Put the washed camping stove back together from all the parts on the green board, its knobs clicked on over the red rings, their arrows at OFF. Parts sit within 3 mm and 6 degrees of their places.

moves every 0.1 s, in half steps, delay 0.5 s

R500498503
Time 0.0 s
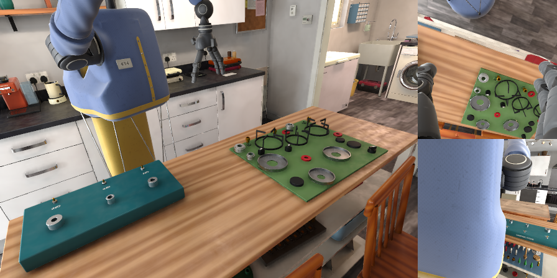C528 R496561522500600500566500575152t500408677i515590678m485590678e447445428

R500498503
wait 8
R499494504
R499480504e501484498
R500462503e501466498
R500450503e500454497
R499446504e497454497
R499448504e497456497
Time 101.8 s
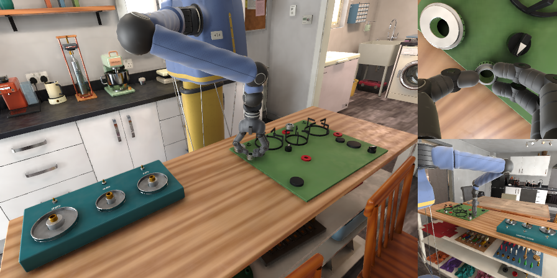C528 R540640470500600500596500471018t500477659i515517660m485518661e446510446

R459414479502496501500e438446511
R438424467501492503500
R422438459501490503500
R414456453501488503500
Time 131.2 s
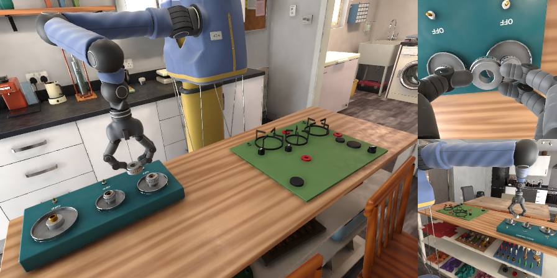C528 R425611411499600499592501539036t500468659i515526660m485527660e357502492

R415498436e524490476
R416500434e530484470
R416504434
R419510438
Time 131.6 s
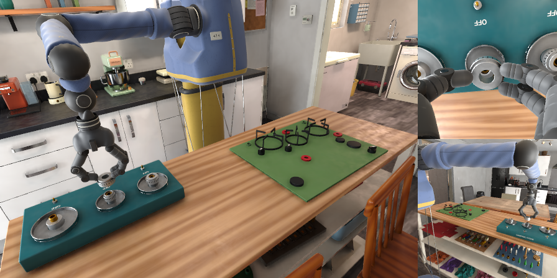C528 R409611398498600499592502539036t500468659i515526660m485527660e357503492

R434520452
R456526466496500503500
R478524485
R495518497
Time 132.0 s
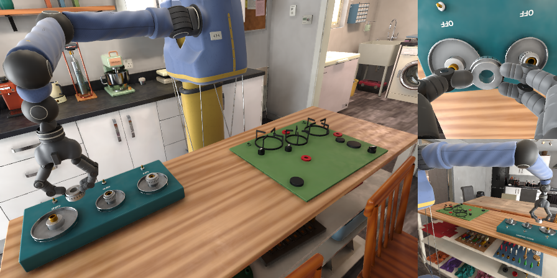C528 R388612382498600499592502539036t500468659i515526660m485527660e362501486

R503508504
hold
hold
hold
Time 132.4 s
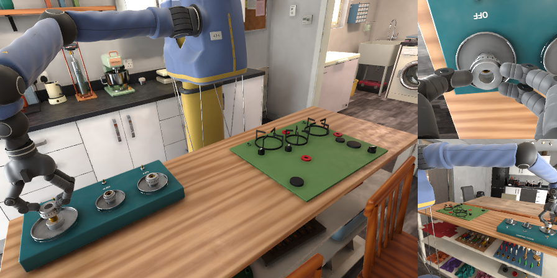C528 R377618374498600499592502539036t500468659i515526660m485527660e367501482

hold
R501496503
R503496504
hold
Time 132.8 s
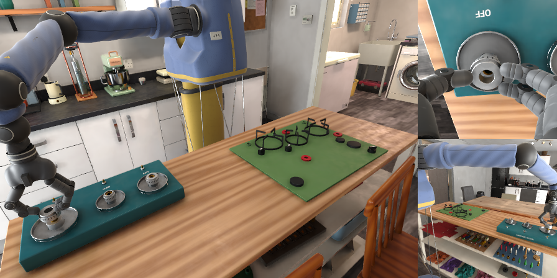C528 R377620374497600498592503539036t500468659i515526660m485527660e368502481

R502500505
R502504505
R502506505
R500506504
R500508504
R500508504
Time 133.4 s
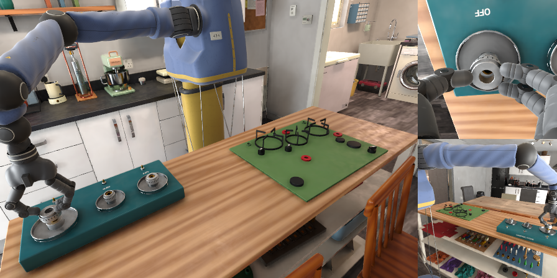C528 R377620374497600498592503539036t500468659i515526660m485527660e368502481

R501506503
R501506503
R502506505
R502506505
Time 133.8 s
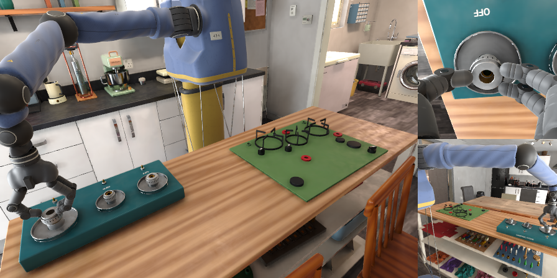C528 R377622374497600498592503539036t500468659i515526660m485527660e368502481

R500502504
R500494504
R501494503
hold
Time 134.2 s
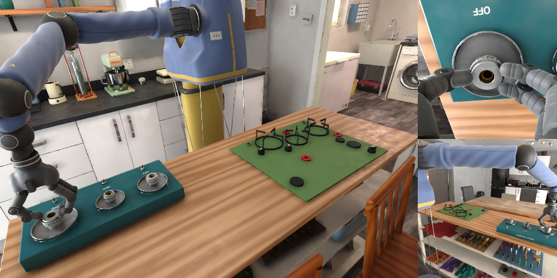C528 R377625374497600498592503539036t500468659i515526660m485527660e369503480

hold
Rt500508496i500495498m500495499
hold
Rt500507497i500496499m500496499
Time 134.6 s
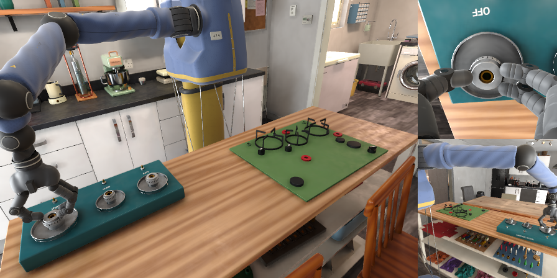C528 R377625374497600498592503539036t500468659i515526660m485527660e368503480

Rt500502499i500498499m500498499
Rt500499500i500500499m500500499
R500492504t500497500i500502499m500502499
R500490504t500496500i500504500m500504500
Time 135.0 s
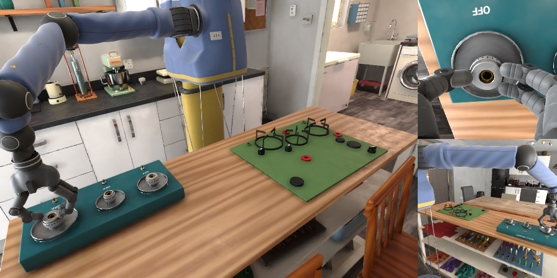C528 R377626374497600498592503539036t500468659i515526660m485527661e369503480

R502476505t500494501i500508501m500508501
R506462505501500498500t500493508i500511510m500510510
R530454516504500497500t500492512i500509510
R559452525t500495509i500508509m500508509
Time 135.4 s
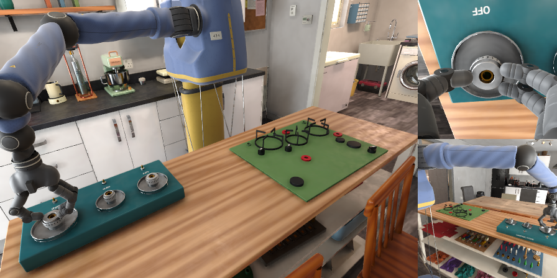C528 R377625374497600498592503539037t500468659i515527660m485527660e369503480

R585460535503500499500
R600472542504500497500t500498501
R605484544t500499501i500501501e507494494
R606492543t500501500e511490490
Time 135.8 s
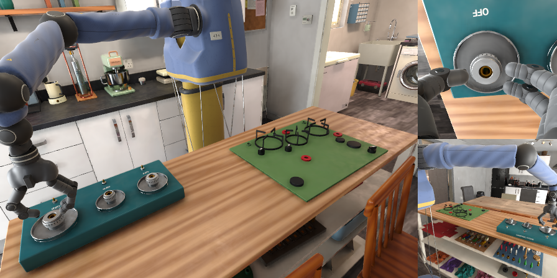C528 R378620375498600498592502539054t500460664i515537666m485537666e367502481

R608494544t500501499
R607494545501498498500t500500499
R607496545t500499500
R607498545
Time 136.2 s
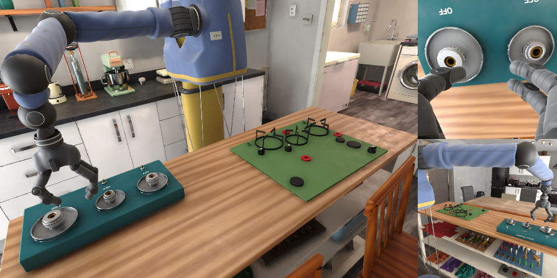C528 R396613382499600499592501539064t500456671i515542672m485543672e365501484

R608496544
R606496543e536488470
R606498543501498498500
R606496543
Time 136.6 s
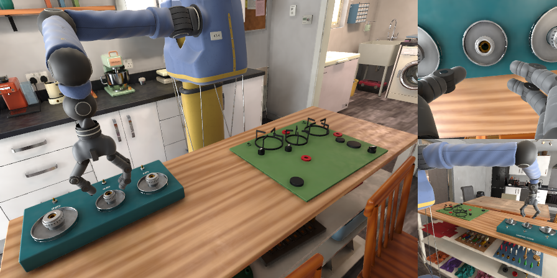C528 R419612391499600499592501540064t500456671i515543672m485543672e366500483

R604498546
R605496544e546490466
R606496543503498499500e553488463
R606496543e558492461
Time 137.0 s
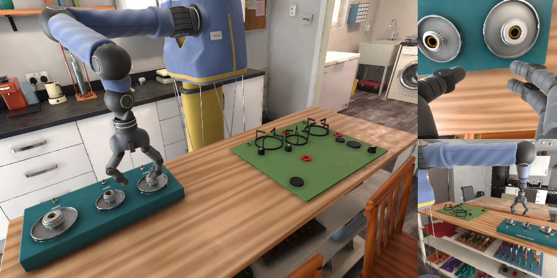C528 R442612400499600499592501540065t500456671i515543672m485543672e371499479

R605498544e560494462
R605498544e561494464
R606496543499498497500e567492465
R605494544
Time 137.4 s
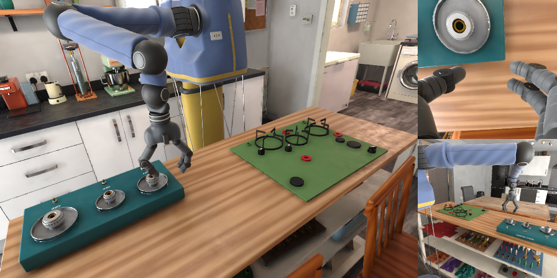C528 R464613409499600499591501541065t500456671i515543672m485543672e380497472

R606494543
R605498544
R606498543500498500500e584496466
R606496543e585494469
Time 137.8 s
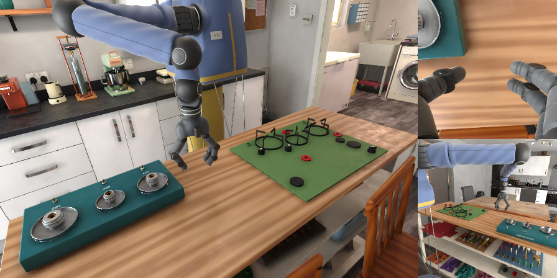C528 R487613418499600500591501542065t500456671i515543672m485543672e393494464

R606496543e590498472
R605496544e589502475
R605496544e592500479
R605496544501498498500e594500482
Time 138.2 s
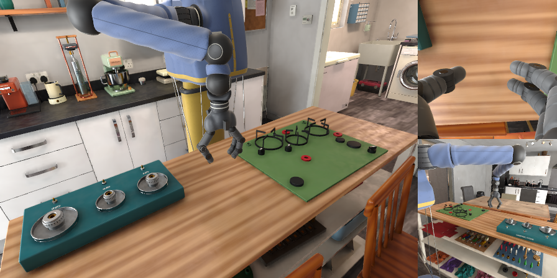C528 R509613426500600500591500542065t500456671i515543672m485543672e409493456

R605496544e605476487
R606496543e608474491
R606496543e606490494
R605498544500498500500
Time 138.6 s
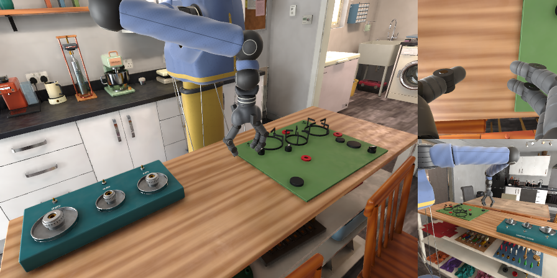C528 R532613435499600500590501543065t500456671i515543672m485543672e429492450

R603498544
R604496542e599506504
R604496542
R605496544499498497500
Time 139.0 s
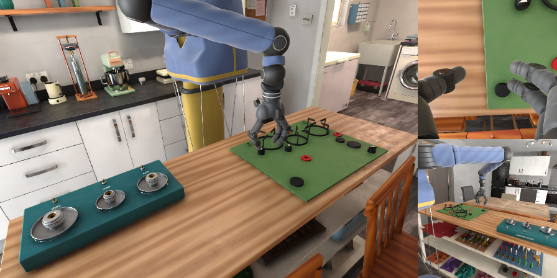C528 R557613445499600500590500544065t500456671i515543672m485543672e457487446

R605498544
R606498543e603508521
R605498544
R605496544498498499500
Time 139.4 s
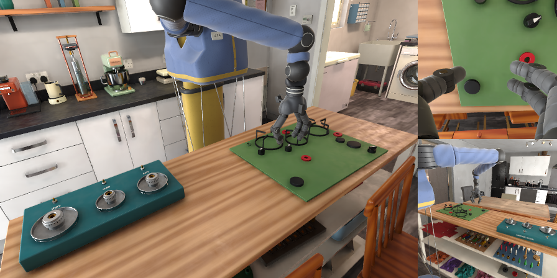C528 R577613453499600500590501545065t500456671i515543672m485543672e474488447

R605496544e605510536
R606496543e609482546
R606498543e608478552
R603498544e602502552
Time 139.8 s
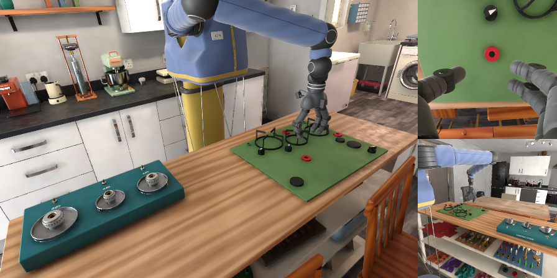C528 R599613462500600500589500545065t500456671i515543672m485543672e496489450

R603506544e597522552
R604512542499498497500e596530555
R600524540e598534563
R596534540
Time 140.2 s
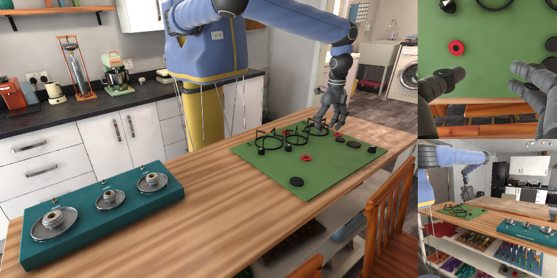C528 R622613471499600500589501546065t500456671i515543672m485543672e519488458

R586552538
R573568532
R547574522
R524568511498498499500
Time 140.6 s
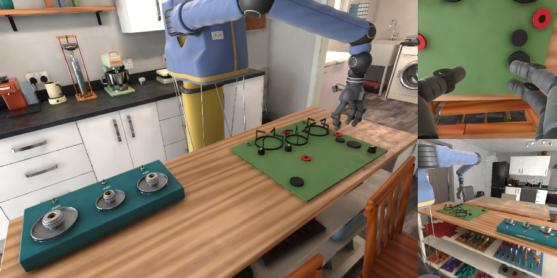C528 R644615480500600501588500547065t500456671i515543672m485543672e540490470

R505550503
R499530502
R497512501
hold
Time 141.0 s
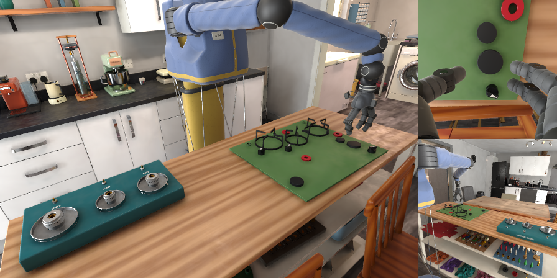C528 R662628487499600501588500547065t500456671i515543672m485543672e558500484

hold
hold
R496506500t500504495i500495492m500495492
R491514496t500506492
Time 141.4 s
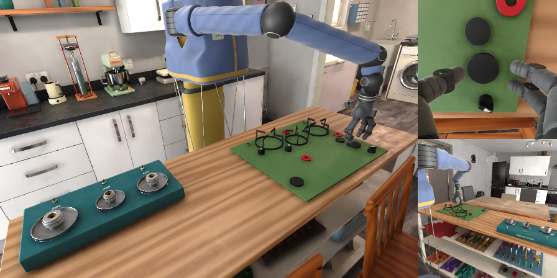C528 R664637487499600500588500547065t500456671i515543672m485543672e563509488

R493522497i500495493m500495493
R496526500t500502496i500496494m500495494
R499520502t500501498i500495496m500495496
R499510502t500501497i500496497m500496497
Rt500502497i500496499m500496499
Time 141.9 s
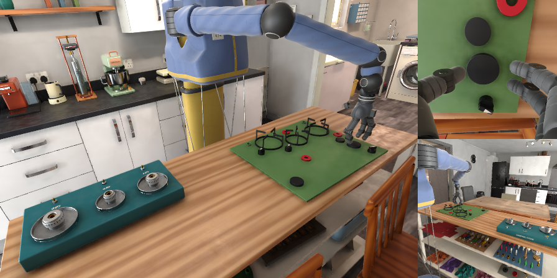C528 R663638487500600500588500547062t500457670i515541670m485541670e562510488

R498500504t500498504i500494500m500494500
Rt500497506i500495500m500499500
Rt500501501i500499499m500499499
Rt500508495i500499498m500498498
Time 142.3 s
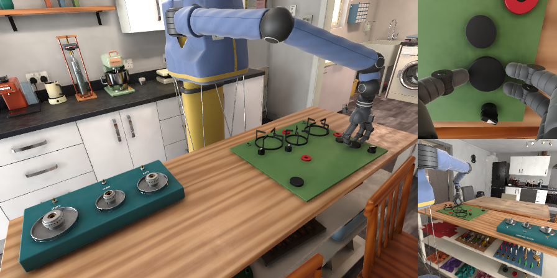C528 R662644486500600500588500547049t500462662i515533661m485533661e562513488

Rt500511493i500497498m500497498
R499496502m500495498
R499482502t500507498i500495498
R498460504
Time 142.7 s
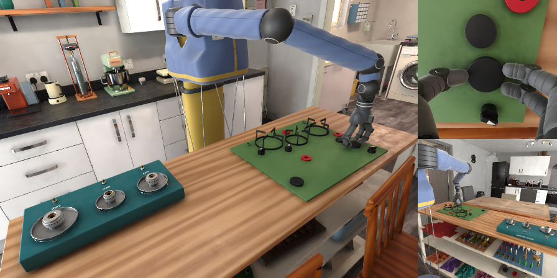C528 R662644486500600500588500547048t500460664i515530661m485531661e562513488

R489434499
R477414492
R455410483
R434418476
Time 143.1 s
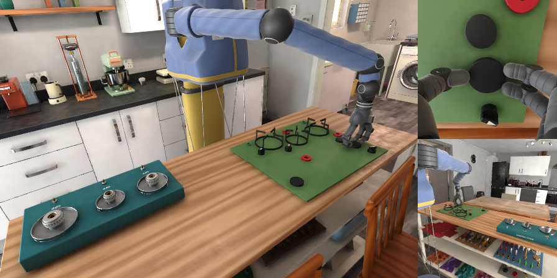C528 R662644486500600500588500547046t500463661i515531660m485533660e562514488

R415436469e422456440
R404454464e419460442
R399468462e415468445
R396478463
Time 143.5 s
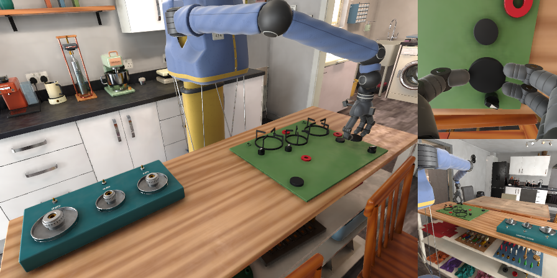C528 R660632485500600500588500547046t500463661i515531660m485533660e558506483

R396488463
R396494463
R394496462e407492459
R394496462e409488464
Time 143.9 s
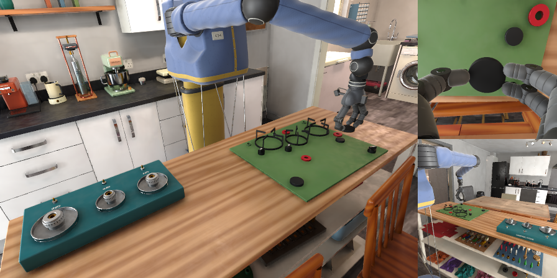C528 R643618479501600499588500548046t500463661i515531660m485533660e541494470

R396496463e407492468
R396498463e410500471
R396500463e408500475
R396498463e408498479
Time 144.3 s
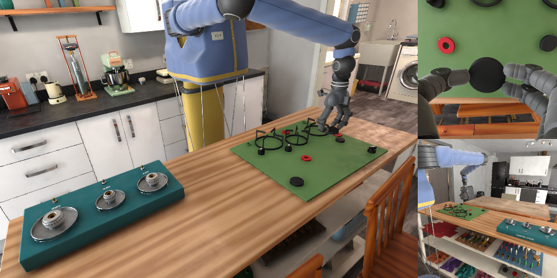C528 R621616470501600499588500548046t500463661i515531660m485533660e520490459

R396498463e406500483
R396496463e405498487
R396494463e403498490
R396496463e401500494
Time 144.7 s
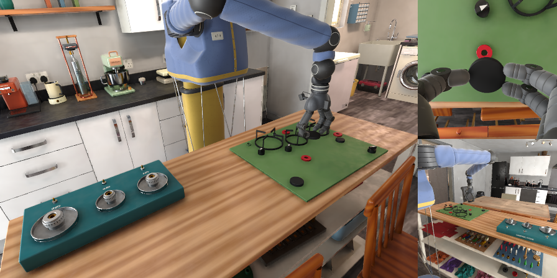C528 R599616461500600499588500548046t500463661i515531660m485533660e499488451

R396498463501502503500e404500497
R396496463e409500502
R398494463499500502500e407498505
R395496464e405500509
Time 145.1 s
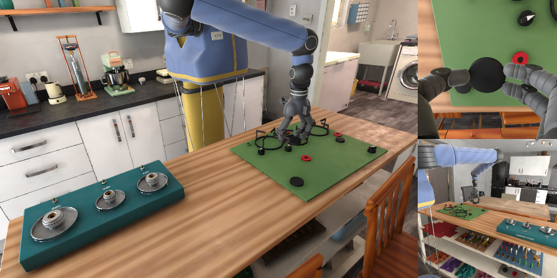C528 R576616452500600500588500548046t500463661i515531660m485533660e477486447

R396496463
R396496463
R396498463e410506518
R398498463e413502521
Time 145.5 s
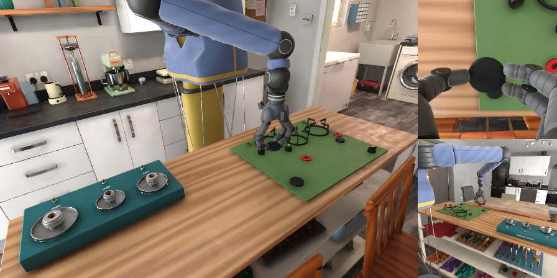C528 R554615444500600500588500547046t500463661i515531660m485533660e455485447

R398496463
R396496463
R396494463t500507497i500495499m500494499e418512528
R398496463e425510529
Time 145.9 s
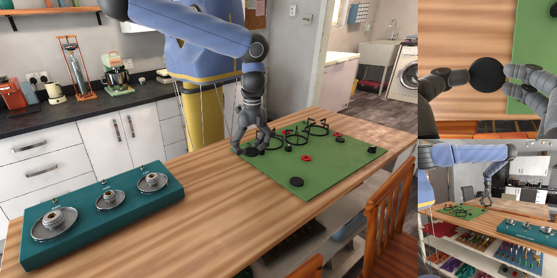C528 R531615435500600500588500547046t500463661i515531660m485533660e433486449

R398496463e428510531
R396496463e432510532
R396496463e434514533
R396496463e438514533
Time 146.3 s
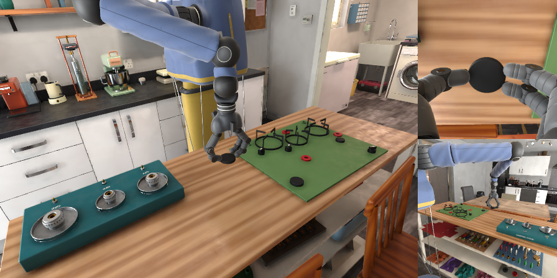C528 R509616426500600500588500547046t500463661i515531660m485533660e414487455

R396496463e443514533
R398496463e451514530
R398496463e453512531
R398494463
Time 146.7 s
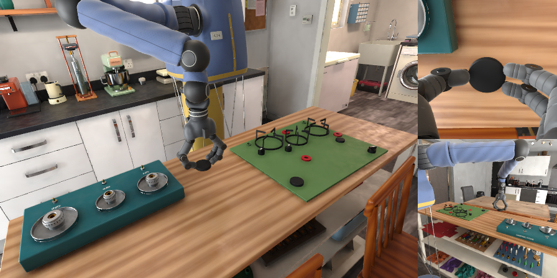C528 R487616417500600500588500547046t500463661i515531661m485533661e397488462

R396496463
R396496463
R398496463
R398494463e479508517
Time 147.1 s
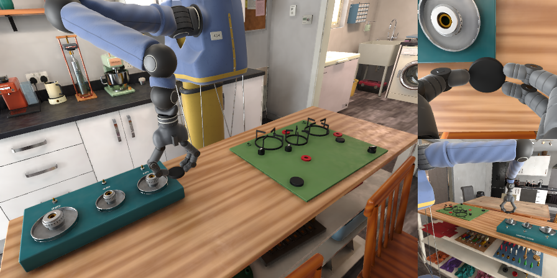C528 R464616409500600500588500547046t500463661i515531661m485533661e383491470

R399494462e482512514
R398496463e486518511
R395498464e489516508
R396496463
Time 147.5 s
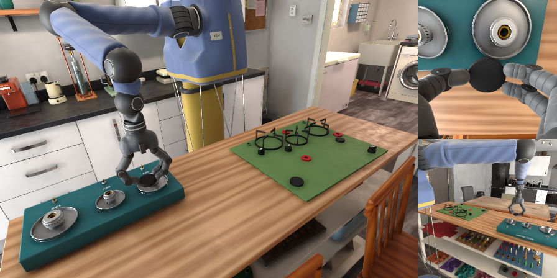C528 R442616400500600500588500547046t500463661i515531661m485533661e373494477

R398496463498500504500
R399496462
R399498462
R401504465
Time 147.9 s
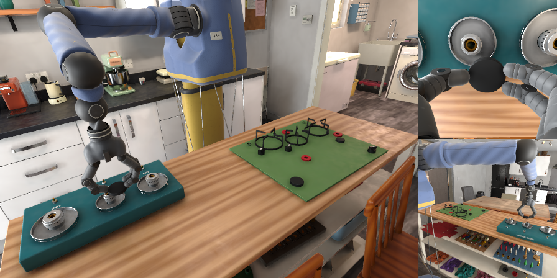C528 R419616391500600500588500547046t500463661i515531661m485533661e367497482

R417508470
R438512478
R467516489
R489516499
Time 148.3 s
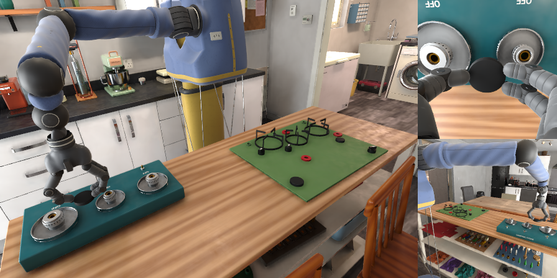C528 R394616381499600500588501547046t500463661i515531661m485533661e366499483

R501508503
hold
hold
hold
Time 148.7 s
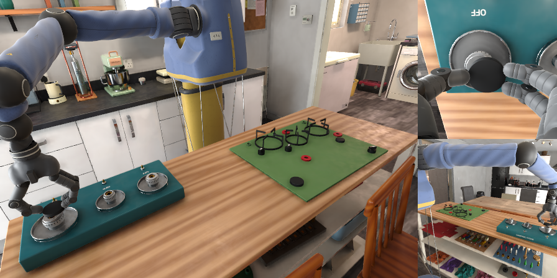C528 R379619375499600500588501547046t500463661i515531661m485533661e369500480

R502496505
hold
R500496504
R500496504
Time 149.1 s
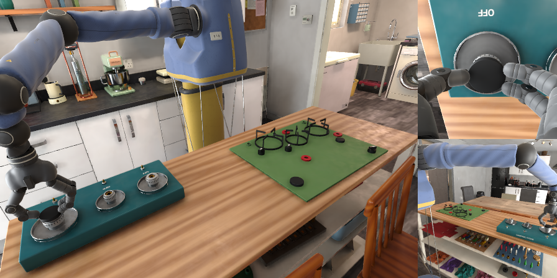C528 R377622374498600499588502547046t500463661i515531661m485533661e369501480

R500500504
R500504504
R500506504
R500506504
R501506503
hold
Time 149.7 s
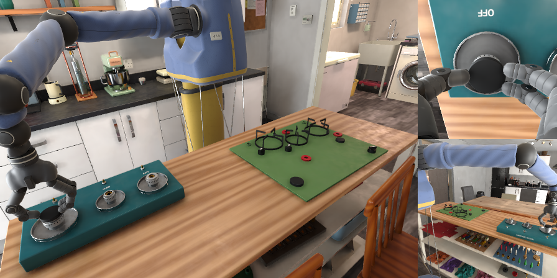C528 R377622374498600499588502547046t500463661i515531661m485533661e369501480

R500494504
hold
hold
hold
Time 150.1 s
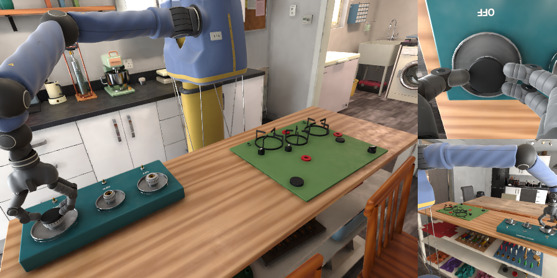C528 R377624375498600499588502547046t500463661i515531661m485532661e369502480

hold
hold
Rt500505498i500498499m500497499
R503494504t500501500i500499500m500499500
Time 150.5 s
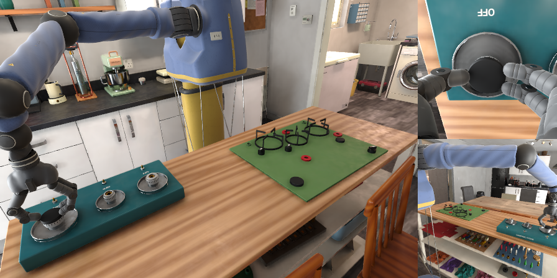C528 R377624374498600499588502547046t500463661i515531661m485532661e369502480

R503492504t500499500i500501500m500501500e510512489
R501488503t500497504i500503500m500503500e511514490
R500476504t500496506i500505501m500505502
R508464506501500498500i500508506m500507506
R538460513t500499501i500506506m500505505
R569466521i500503504m500502503
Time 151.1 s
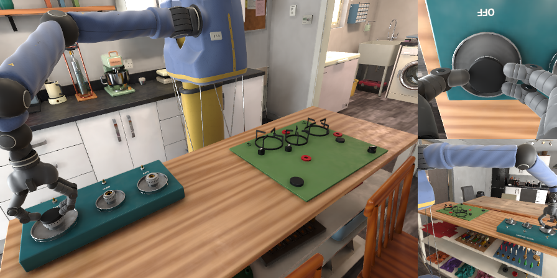C528 R377624374498600499588502547046t500463661i515531661m485533661e369502480

R594474526501500498500
R604482528
R606488527e518492484
R608492528501498498500e525490479
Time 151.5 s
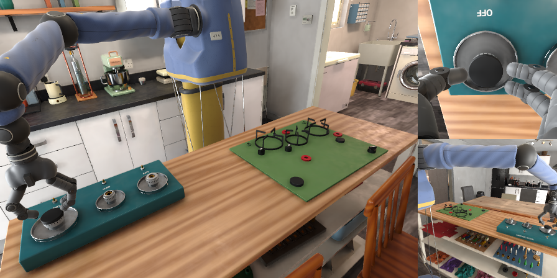C528 R378619375499600499588501547057t500459666i515538665m485539665e368503481

R608494528e525490479
R607496530501498498500e529490476
R606496529e532494473
R608496528501498498500e539490469
